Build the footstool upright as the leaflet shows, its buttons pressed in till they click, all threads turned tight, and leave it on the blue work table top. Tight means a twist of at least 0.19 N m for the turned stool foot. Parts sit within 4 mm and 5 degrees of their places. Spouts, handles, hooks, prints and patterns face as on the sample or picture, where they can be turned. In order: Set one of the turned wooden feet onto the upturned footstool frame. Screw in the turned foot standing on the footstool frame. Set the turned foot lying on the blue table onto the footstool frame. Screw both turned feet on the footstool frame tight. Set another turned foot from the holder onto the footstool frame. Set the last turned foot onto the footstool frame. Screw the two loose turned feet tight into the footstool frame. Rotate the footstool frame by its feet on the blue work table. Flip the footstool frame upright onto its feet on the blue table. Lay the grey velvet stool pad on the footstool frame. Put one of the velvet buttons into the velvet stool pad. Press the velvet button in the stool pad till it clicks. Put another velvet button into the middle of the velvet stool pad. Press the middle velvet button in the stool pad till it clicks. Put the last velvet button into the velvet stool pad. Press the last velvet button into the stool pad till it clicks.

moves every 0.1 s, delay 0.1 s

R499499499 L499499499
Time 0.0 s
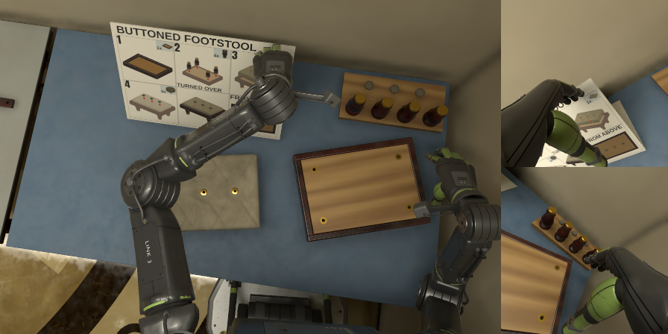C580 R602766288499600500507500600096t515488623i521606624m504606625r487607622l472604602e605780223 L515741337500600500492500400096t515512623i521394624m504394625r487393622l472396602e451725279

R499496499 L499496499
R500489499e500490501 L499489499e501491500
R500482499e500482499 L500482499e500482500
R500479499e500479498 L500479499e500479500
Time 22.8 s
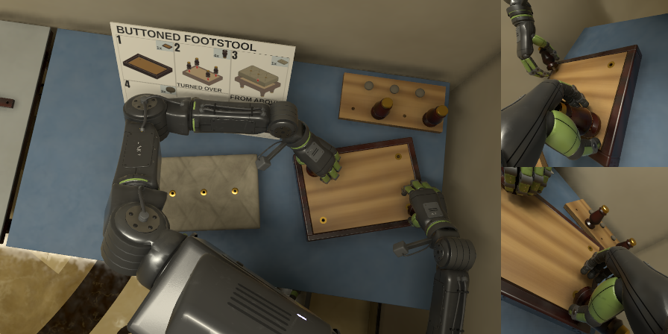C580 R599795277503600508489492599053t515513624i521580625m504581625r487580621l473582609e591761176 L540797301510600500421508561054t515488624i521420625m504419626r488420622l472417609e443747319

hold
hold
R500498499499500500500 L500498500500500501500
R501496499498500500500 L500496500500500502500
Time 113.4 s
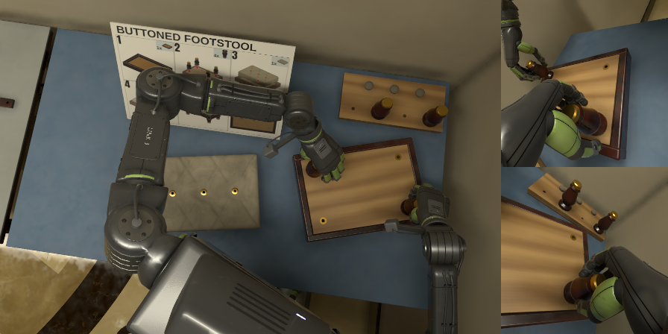C580 R600793277500600500525500597034t510524624i521572625m504575626r488567622l472569609e594758178 L540794302501600500431501572060t515491624i521416626m504416625r488416622l472415609e452732328

hold
Rt508536486m500485495
Rt504519495i499489498m500492498
Rt499500500i500499500m500499500
Rt500498500i500502500m500502500r500502500l500502500
Rt500496500i500504500m500504500r500505500l500505500
Rt501489500i500510500m500510500r500514500l501511500
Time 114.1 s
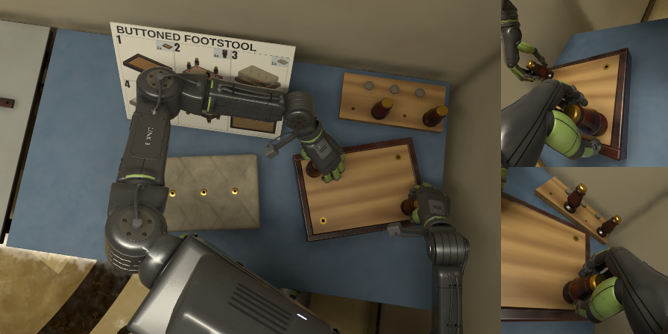C580 R600793277500600501522500598038t512522624i522574626m504575626r488567622l472569609e595757178 L541794302501600500431501572059t515490624i521416626m504417626r488416622l472415609e452732328

Rt503488500i499509500r500512500
Rt503493500i499504500m500502500l500507500
Rt502499500i499499500l500505500
Rt501502500m500496499
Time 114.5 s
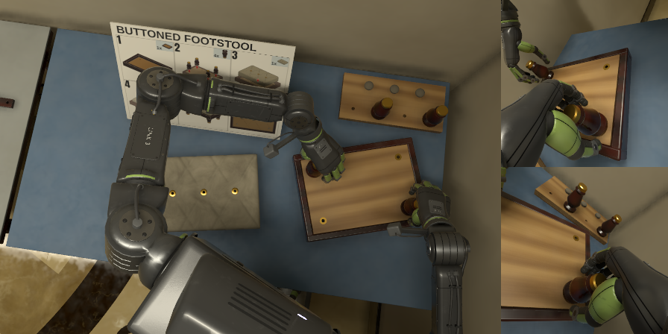C580 R600793277500600500522500598057t514511624i521583626m504584626r488580622l473580609e595757178 L541794302501600500431501572059t515490624i521416626m504417626r488416622l472415609e452732328

R499499500500499500500l500502500
R499499500500498500500
hold
R499499499500491500500
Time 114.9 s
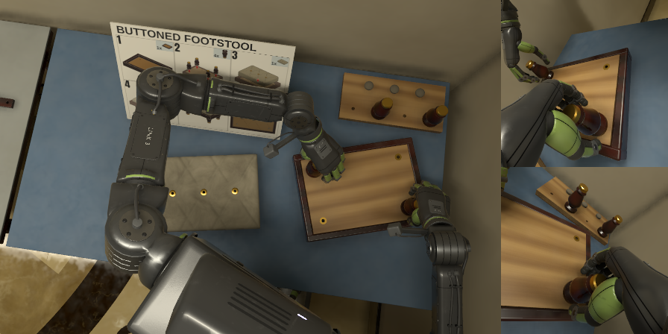C580 R600793277500600500521500598053t515513624i521581626m504580625r488580622l473583609e595757178 L541794302501600500431501572059t515490624i521416626m504417626r488416622l472415609e452732328

R499499499500475500500
R500499499500472500500t500505501i500495500m500495501r500495500l500495500
R500498499501485500500
Rt500505500i500495500m500495500r500495500l500495500
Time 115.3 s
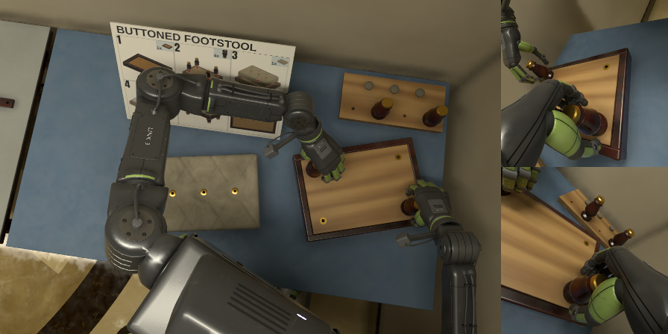C580 R600793277500600500494500600051t515514624i521580626m504579625r488580622l473582609e600752178 L541794302501600500431501572059t515490624i521416626m504417626r488416622l472415609e452732328

Rt500505500i500494500m500495500r500495500l500495500
R499499500500500500500t500504500m500499500 L498499499
R499499500t500501500i500499500r500495500l500495500
R499499499t500506499i500497499m500498499
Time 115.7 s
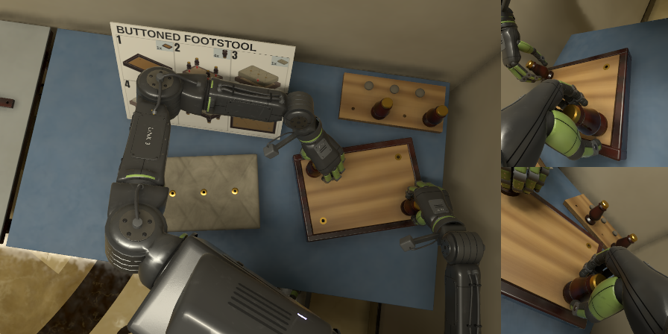C580 R600793277500600501491499600039t515520625i521573626m504575626r488573622l473575609e600752178 L540794302501600500431501572059t515490624i521416626m504417626r488416622l472415609e452732328

Rt501512497i500494498m500496498
R499499499500499500500t501510498i500495499
R499499499500498500500t501510498i500493499m500494499r500497500l500497500
Ri500492499
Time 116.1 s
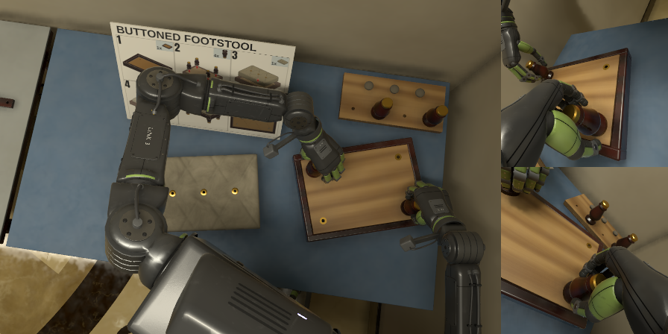C580 R600793277500600501490499600037t515522624i521573625m504575625r488570622l473572609e600752178 L540794302501600500431501572059t515490624i521416626m504417626r488416622l472415609e452732328

hold
Rt500509498
hold
Rt499508499i499494499m501495499
Rt500515497i499491498m501493498
Rt501526492i499485496m501490497
Rt502529491i500483496m500489497
Rt501525492i500485496m500490497
R499499500500503500500
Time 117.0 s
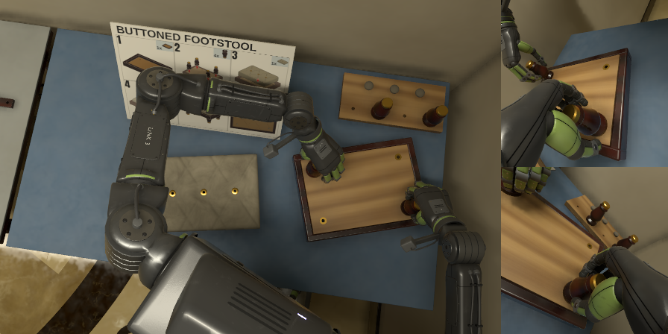C580 R600793277500600501489499599034t516524624i521572625m504574625r488567622l472569609e600752178 L540794302501600500431501572059t515490624i521416626m504417626r488416622l472415609e452732328

R499499500500508500500m501490497
R499499500500512500500
R499499500500514500500t503526492i499484496m501489497
R500499500500512499500t505530490i499483496m500487497
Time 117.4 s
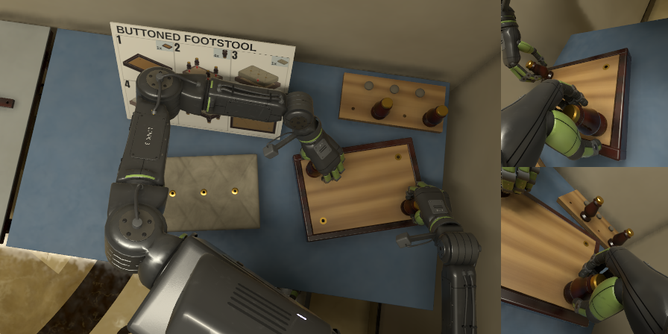C580 R600793277500600501502499600034t512524624i522571625m504575625r488567622l472569609e599753177 L540794302501600500431501572059t515490624i521416626m504417626r488416622l472415609e452732328

Rt508534488i498481495m500486496
Rt509536486
Rt510538485i498478494m500483495r500498500l500497500
hold
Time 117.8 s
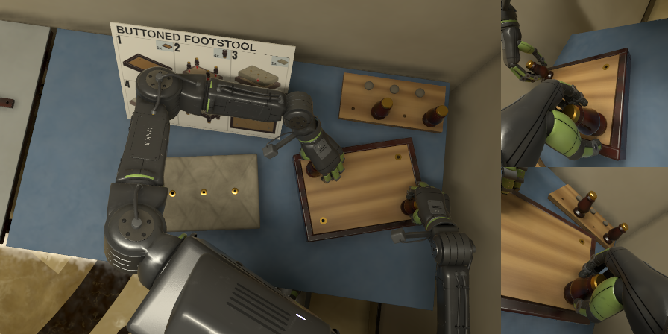C580 R600793277500600501509499600034t511524624i522571625m505575626r488567622l472569609e598755177 L540794302501600500431501572059t515490624i521416626m504417626r488416622l472415609e452732328

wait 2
Rt505520495i499489497m500492498
Rt500501500i500501500m500501500r500501500l500501500
Rt500498500i500502500m500502500r500503500l500503500
Rt500496500i500504500m500504500r500505500l500505500
Rt501489500i499510500m500510500r500512500l500516500
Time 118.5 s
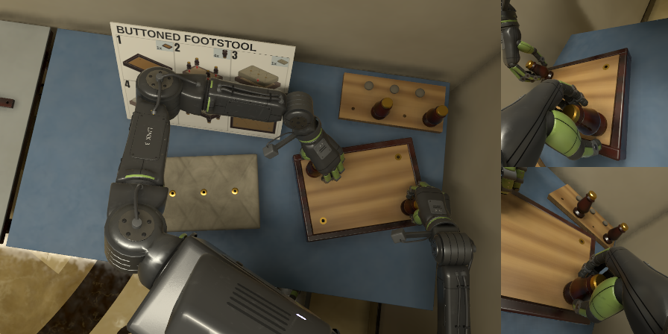C580 R600793277500600501509499600037t512522624i523572626m505576626r488566622l472567609e598755177 L540794302501600500431501572059t515490624i521416626m504417626r488416622l472415609e452732328

Rt502485499i499513499m500512499r500512500l500516500
Rt502490500i499510499m500505499r500512500
Rt502497500i499503500r500508500l500505500
Rm500497500
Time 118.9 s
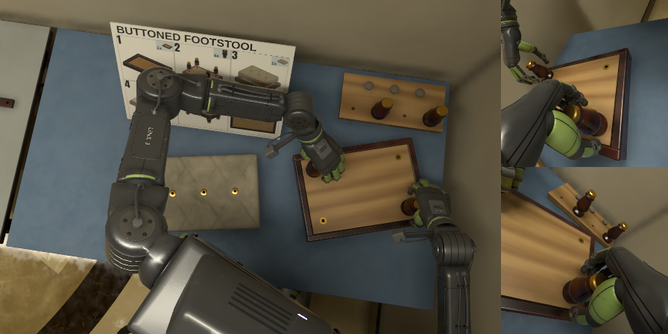C580 R600793277500600501510499600062t514509624i522585625m505586625r488579622l472584609e598755177 L541794302501600500431501572059t515490624i521416626m504417626r488416622l472415609e452732328

hold
Ri500499500
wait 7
R499487499 L499487500
R499473500500501500500 L499473500
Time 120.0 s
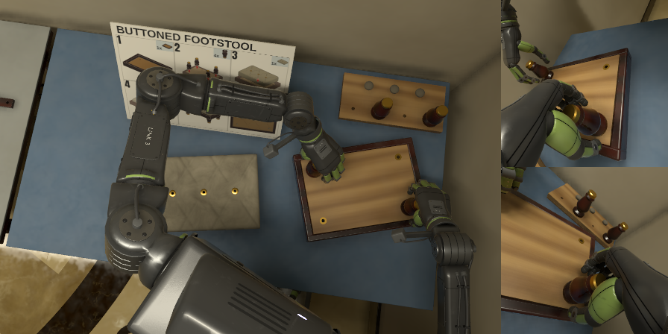C580 R600793277500600501509499600059t515510624i521583625m505583625r488584622l472586609e598755177 L540794302501600500431501572059t515490624i521416626m504417626r488416622l472415609e452732328

R497461503500502500500 L501460503500497500500
R495457508501505500500 L504454507499494500500
R492463516503510499500 L510459513499489499500
R488475524504515498500 L516470519499485499500e503483505
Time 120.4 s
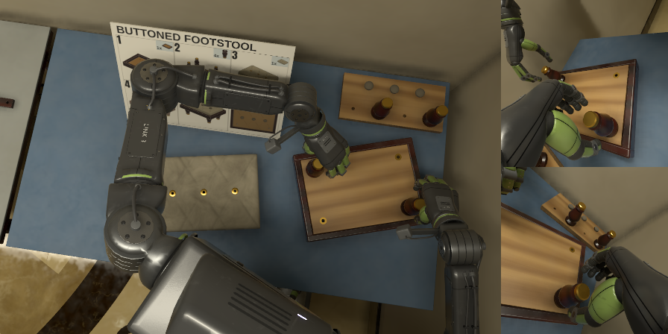C580 R599779279500600502513498599059t515510624i521583625m505583625r488584622l472586610e601752181 L541779303501600499428501569059t515490624i521416626m504417626r488416622l472415609e451726330

R486485527505517497500 L518479522498482500500
R486489528506517497500 L519483522498481499500
R486491527506517497500 L519486521499481499500
R486492528505517497500 L520486521499481499500
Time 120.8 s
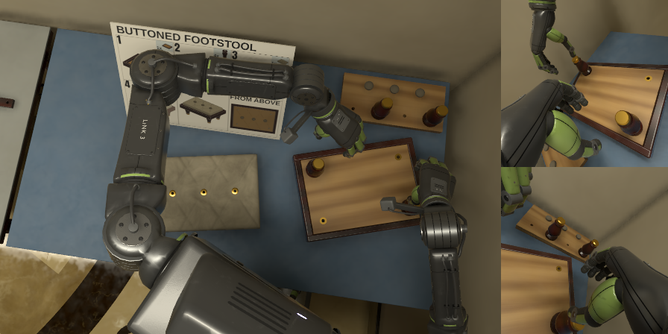C580 R594771290504600508536491593059t515510624i521583625m505583625r488584622l472586610e597758195 L549769312502600497413503549059t515490624i521416626m504417626r488416622l472415609e453720332

R487493529505517497500 L520490521499482499500
R490494532505516497500 L521495521500482500500
R503500537503508498500 L524502520500482500500
R518506540499499500500 L525509519501481501500
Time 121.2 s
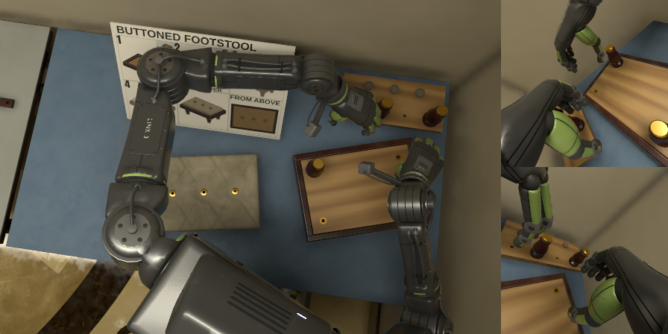C580 R589768303510599513557483580059t515510624i521583625m505583625r488584622l472586610e589762212 L558765321504600496403504524059t515490624i521416626m504417626r488416622l472415609e458718332

R530512537496490502500 L527515518501481501500
R535514533495485503500 L529518518502481501500e529503493
R538515530495483503500 L529520518502482501500e531503491
R538514530495483503500 L528519518502482501500
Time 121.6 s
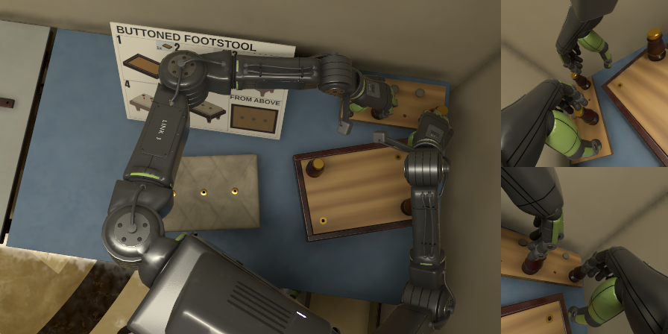C580 R599773319507599509549489587059t515510624i521583625m505583625r488584622l472586610e590757222 L570771330503600497400502496059t515490624i521416626m504417626r488416622l472415609e468719330

R537514529495483503500 L527519517501482501500
R533513527496485503500e506469531 L525518516501483501500
R528510522497488502500e503469530 L520515514501487501500
R522506515498491501500 L514511510501490501500
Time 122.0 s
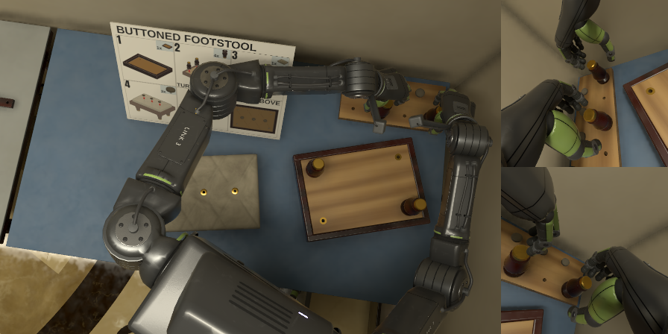C580 R614780332501600501527498596059t515510624i521583625m505583625r488584622l472586610e594745234 L582779338501600499405501470059t515490624i521416626m504417626r488416622l472415609e482721325

R512502508 L507505504
R503499502501498500500 L501500500501498500500
hold
hold
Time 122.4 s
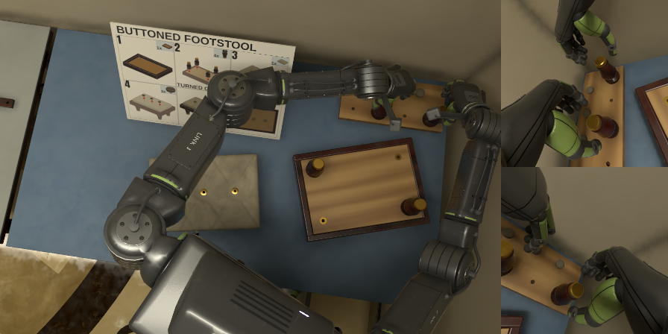C580 R620782337500600499519501598059t515510624i521583625m505583625r488584622l472586610e593738241 L586782341500600499408500461059t515490624i521416626m504417626r488416622l472415609e488722321

hold
hold
hold
R498499498
hold
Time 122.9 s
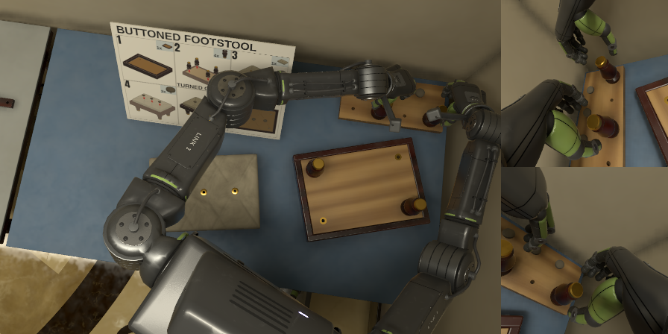C580 R620782337500600500518500598059t515510624i521583625m505583625r488584622l472586610e594738240 L586782341500600500408500461059t515490624i521416626m504417626r488416622l472415609e488722321

hold
R499498499
hold
R498503500 L499504499
R497512501 L501513498
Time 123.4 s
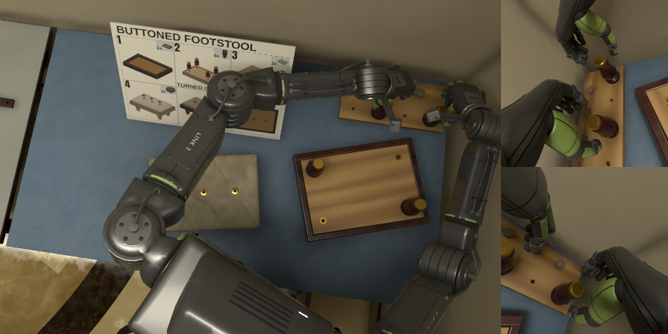C580 R620782337500600500518500598059t515510624i521583625m505583625r488584622l472586610e594738240 L586782341500600500408500461059t515490624i521416626m504417626r488416622l472415609e488722321

R497521501 L501522497
R498527500500499499500 L500528498
R498528499t500503500i500499500r500497500l500498500 L499528499t500497500i500501500m500501500r500503500l500502500
R498526499t501510500i500495500m500498500 L499526499t500490500i500504500m500503500
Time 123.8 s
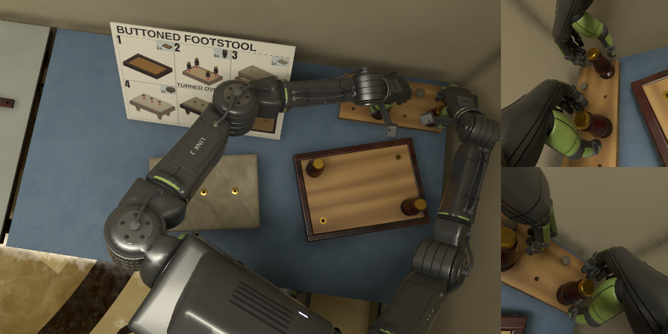C580 R619792337500600500518500598059t515510624i521583625m505583625r488584622l472586610e591740241 L587793341500600500408500461059t515490624i521416626m504417626r488416622l472415609e490727318

R499521500t500504500i500498500m499499500 L498522499t500496500i500501500m500501500
R499516499t501511499i500494499m500496499 L498517499t500489499i500506499m500504499
R499509499t500497500i500501500m500499500 L498511500t500503500i500501500m500501500
R498503499i500501500m500499500 L499504499
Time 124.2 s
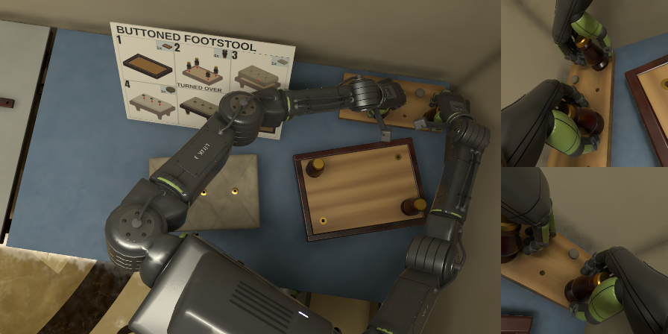C580 R619802337500600500518500598046t516519624i521579625m504581625r488581622l472584610e588741244 L587802341500600500408500461046t515481624i521421625m504420625r488419622l472417609e492732315

Li500498500
hold
Rt500505500i500495500m500495500r500495500l500496500 Lt500495500i500505500m500505500r500505500l500504500
Rt500505500 Lt500495500
Ri500495500m500495500r500495500 Lt500495500m500505500r500505500l500504500
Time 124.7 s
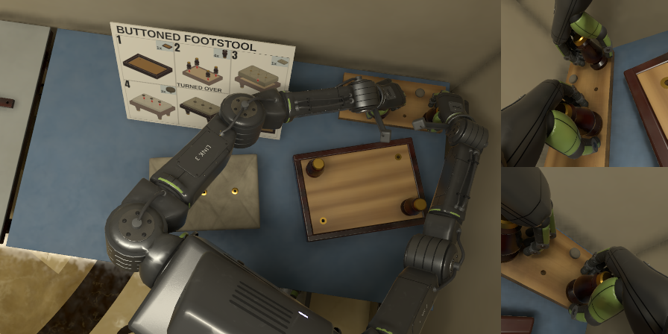C580 R619802337500600500518500598051t515514624i521580625m504580625r488580622l472583610e588741244 L587803341500600500408500461051t515486624i521420625m504420626r488420622l472418609e493733314

Rt500504500i500495500m500495500r500495500l500496500 Lt500496500i500505500m500505500r500505500l500505500
Ri500495500m500496500r500494500 Lt500496500i500505500m500505500r500506500
Rt500503500i500495500m500496500r500494500l500496500 Lt500496500i500505500m500505500r500506500l501505500
Rt500504500i500495500m500496500r500494500l500496500 Lt500496500i500505500m500505500r500506500l501505500
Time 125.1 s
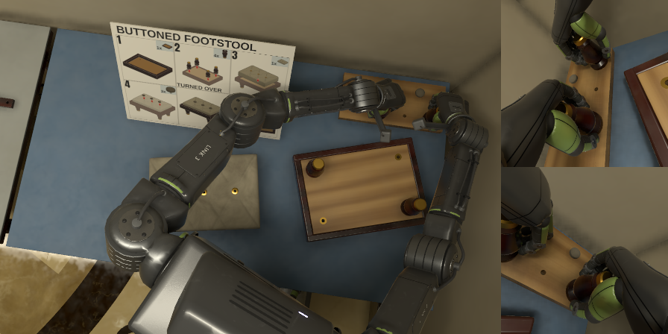C580 R619802337500600500518500598038t515520624i521573625m504573625r488573622l472577610e588741244 L587803341500600500408500461038t515480624i521428625m504427626r488427622l472424609e493733314

Ri500495500m500495500r500494500l500496500 Lt500496500i500505500m500506500r500506500l500505500
Rt499500500i500499500m499500500r500496500l500494500 Lt500501500i500506500m500501500r500506500l500505500
Rt500508498i500497499m500499499l500494500 Lt500496499i500502499m500502499l500506500
Rt501517496i500493498m500497498 Lt501486497i500506498m500503498
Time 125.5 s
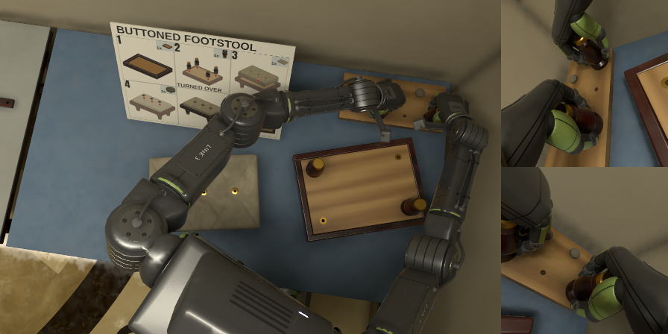C580 R619802337500600500518500598034t515521625i521569626m504571626r488566622l472572610e588741244 L587803341500600500408500461032t515478625i521432626m504431626r488434622l472430609e493733314

Rt502523494i500489497m501494498 Lt501477494i500509497m500506498
Rt501520495m500493498 Lt501477494i500511497m500507498
Ri499487497m500491498r500499500l501498500 Li500513496m500509497r500501500l500502500
Rm500490498 Lm500510497
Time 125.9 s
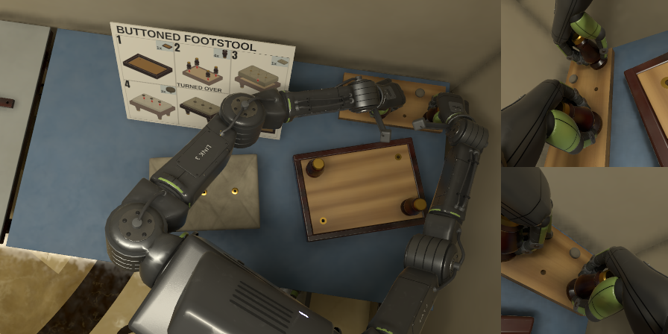C580 R619802337500600500518500598030t516526623i522569625m504572625r488566622l472568610e588741244 L587803341500600500408500461027t515473624i521432625m504430626r488436622l473434609e493733314

Rt501518495i499487497 Lr500502500
Li499513497
hold
R498498498
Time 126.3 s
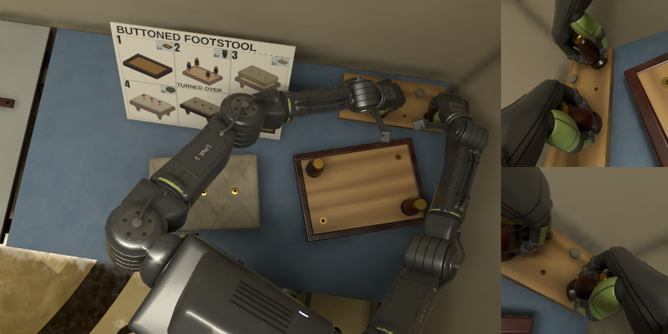C580 R619802337500600500518500598029t516526624i521568625m503571625r488565622l473566610e588741244 L587803341500600500408500461026t515473624i522433625m504431625r488438622l473436609e493733314

hold
hold
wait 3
R498497498 L497497498
hold
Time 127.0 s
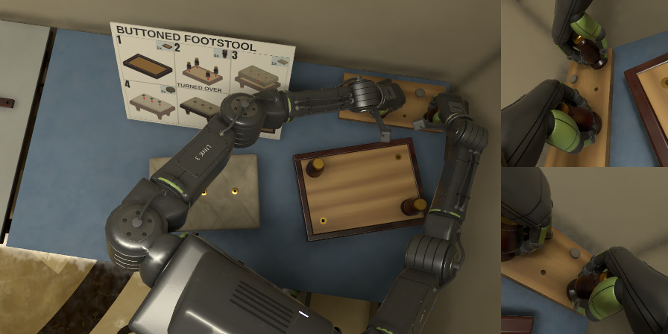C580 R619802337500600500518500598029t516526624i521568625m503571625r488565622l473566610e588742244 L587803341500600500408500461026t515473624i522433625m503431625r488438622l473436609e493733314

hold
hold
R498492499 L498487499e500492505
R498486499 L498476499
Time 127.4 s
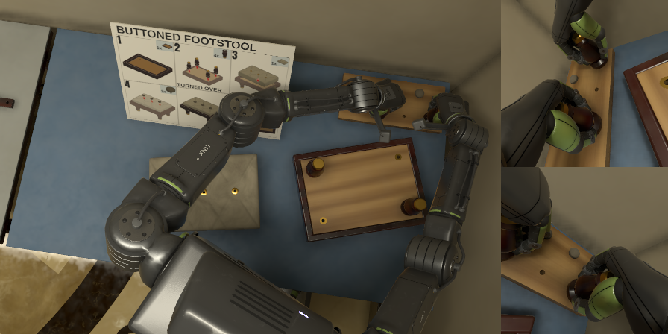C580 R619802337500600500518500598029t516526624i521568625m503571625r488565622l473566610e588742244 L587802340500600500408500461026t515473624i522433625m503431625r488438622l473436609e492733314

R498481499 L496471495501501500500
R497479498 L493474488
R495479497 L486480476500502498500
R493481495501501500500 L480487464500504498500
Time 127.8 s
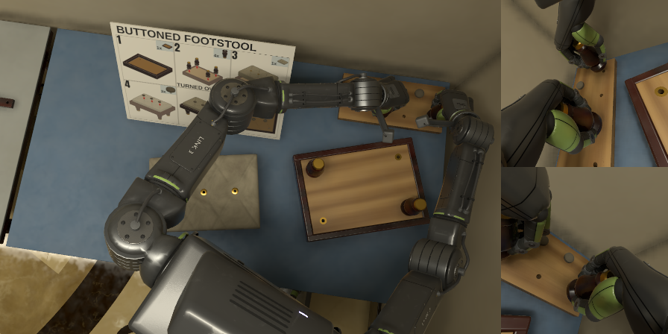C580 R619794337501600500518500598029t516526624i521568625m503571625r488565622l473566610e590742242 L585791337500600501407501462026t515473624i522434625m504431625r488438622l473436609e488727319

R488484492501501499500 L475494456500505498500
R484486488502500498500 L474497453500505498500e476505508
R478487484 L474499452500505498500e479506506
R476488480502499499500 L475497452500505498500e482506504
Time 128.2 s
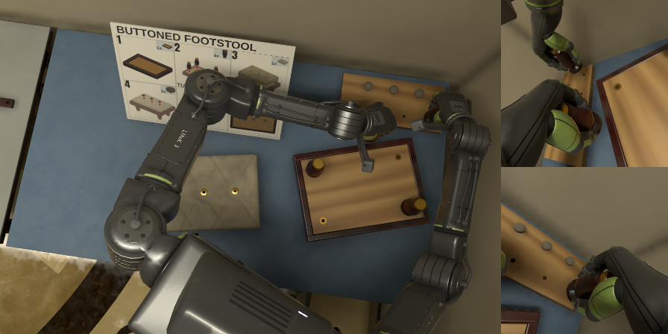C580 R614788333502600502518497598029t516526624i521568625m503571625r488565622l473566610e592745235 L575789319504600501405504469026t515474624i522434625m504431625r488438622l473436609e476728325

R477488478501496499500 L474496452500504499500
R478488477500494500500 L474492453
R480488477499492501500e509502480 L473489455
R482488476499490501500 L473486456499499502500
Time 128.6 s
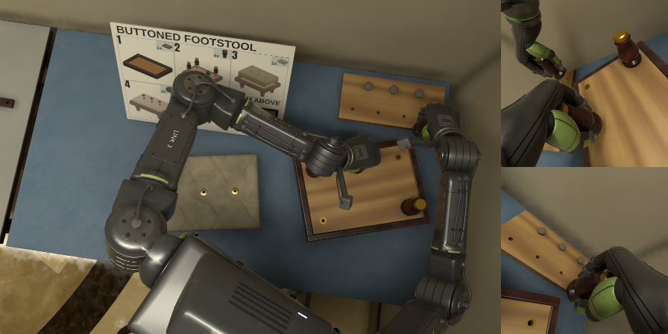C580 R604783324503600504513496599029t516526624i521567625m503571625r488565622l473566610e595751225 L564787299506600501404506473026t515474624i522434625m504431625r488438622l473436609e469732326

R484487477498489501500 L473484457499498503500e503502498
R486488478497489502500 L473484457499498503500e508502497
R488489481497490502500m501491497 L473484458500498503500e512503495
R489491484498492501500 L474485461500498503500e515504493
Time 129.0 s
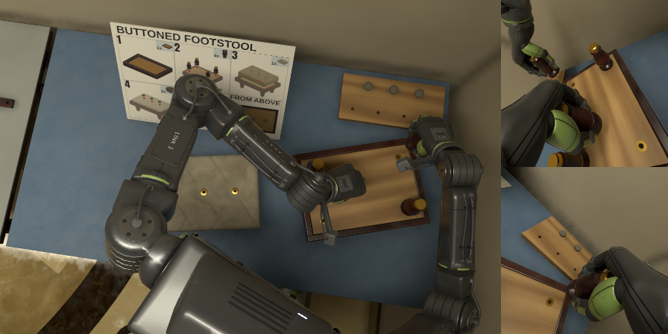C580 R599779314502600501497499600029t516526624i521567625m503571625r488565622l473566610e599750217 L553781280503600501405503470026t515474624i522434625m504431625r488438622l473436609e469734325

R491492488499494501500 L480487469499498502500e513503494
R493495491499496501500 L485491477t503481494i498512496m501509497
R496496495 L492495488500500501500
hold
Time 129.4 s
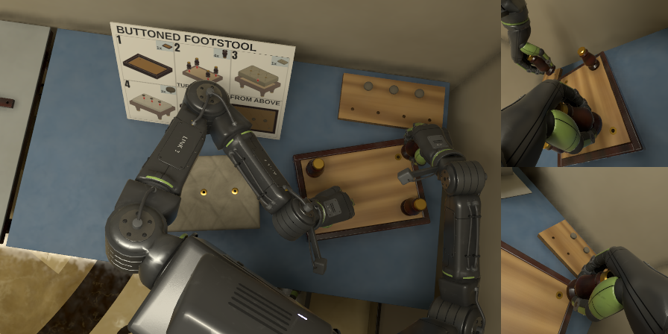C580 R595776310500600500489500599029t516526624i521567625m504571625r488565622l473566610e601750214 L545776268501600500405501468026t516473624i521434625m504432625r488438622l473436609e475736322

hold
hold
Lt500481495
hold
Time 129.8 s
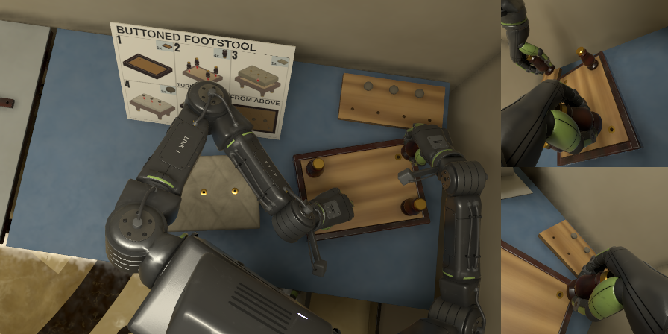C580 R595776310500600500489500599029t516526624i521567625m504571625r488565622l473566610e601750213 L545776268500600500405500468026t517473624i520433625m504432625r488438622l473436609e475736322

R499499500
R499499501 L499500500
hold
hold
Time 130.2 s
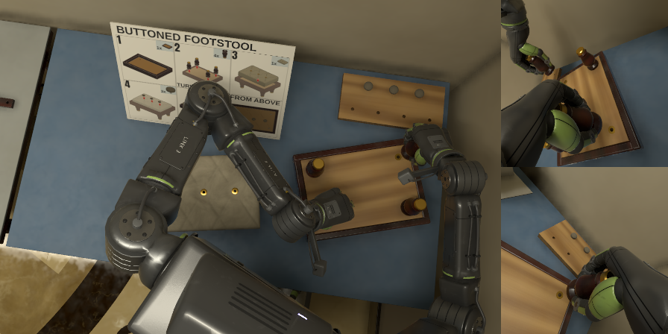C580 R595776310500600500489500599029t516526624i521567625m504571625r488565622l473566610e601750214 L545777268500600500405500468026t516474624i520434625m504432625r488438622l473436609e475736322

L499499499
hold
R499504500500499499500 L499504499501500500500
R498513500501499498500 L499513498503500499500
R497521500502500498500 L499522496504500498500
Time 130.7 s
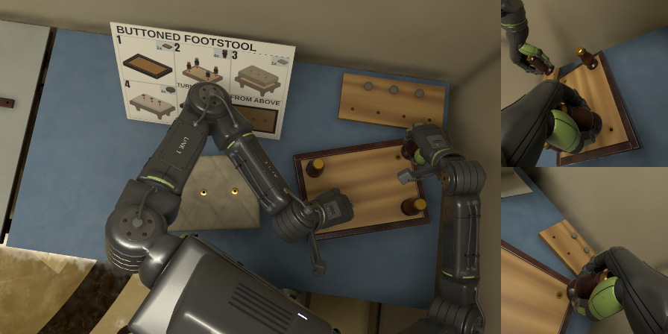C580 R596778310501600500488500599029t516526624i521567625m504571625r488565622l473566610e601750214 L545778268500600501405501468026t516474624i520434625m504432625r488438622l473436609e475736322

R496524500503500498500 L499526495505500498500
R497522500503500498500 L499523495505500498500t500481495
R498518500 L499519497504500499500e501508495
R498514500501500499500 L498515498502500499500e500505497
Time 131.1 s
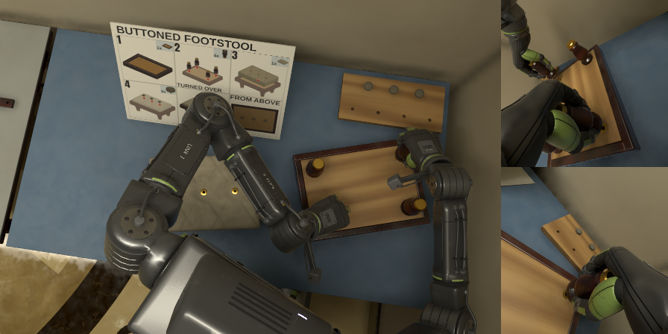C580 R595788310504600504489497599029t516526624i521567625m504571625r488565622l473566610e598754211 L546789267503600508405505468026t516474624i520434625m504432625r488438622l473436609e476742318

R498511500 L499512500e498504498
R498508500 L498508500e497503499
L498503500
hold
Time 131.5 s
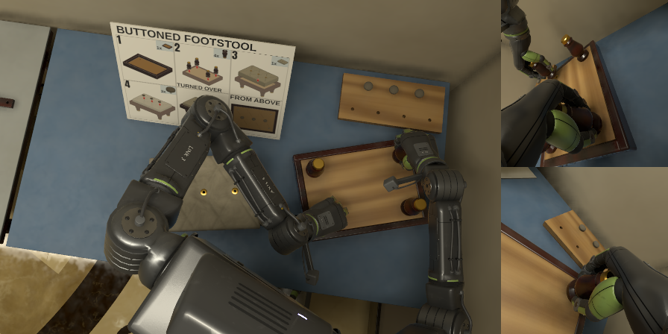C580 R595793310504600504488496599029t516526624i521567625m504571625r488565622l473566610e597756210 L546794267503600509405506468026t515474624i520434625m504432625r488438622l473436609e475744317

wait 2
R499500499 L499500500
R499501499 L499502500
R499502500 L499503499
R499502500i499488496m501490496r500499500 L499502499
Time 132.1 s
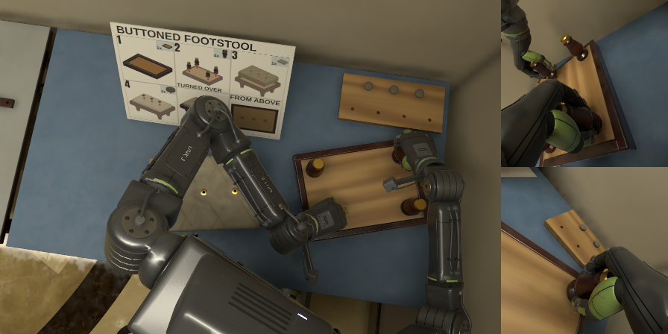C580 R595793310504600504488496599029t516526624i521567625m504571625r488565622l473566610e596756209 L546794267503600509405506468026t515474624i520434625m504432625r488438622l473436609e475745317

R499502500 L499502499
R499502499 L499502500
R499501499 L499502500
R499501500 L499502500
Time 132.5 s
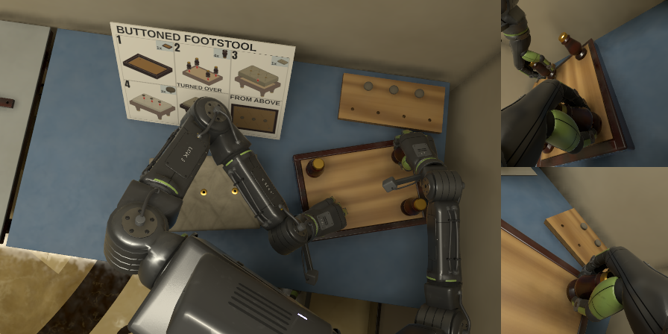C580 R595795310504600504488496599028t516525624i521567625m504570625r488564622l473566610e596757209 L546796267503600509405506468026t515474624i520434625m504432625r488438622l473436609e475745316

R499502500 L499502500
R499502500 L499502500t500481494i500511497m501509497
R499502499r500499500l500499500 L498502499
R499502499 L498502499
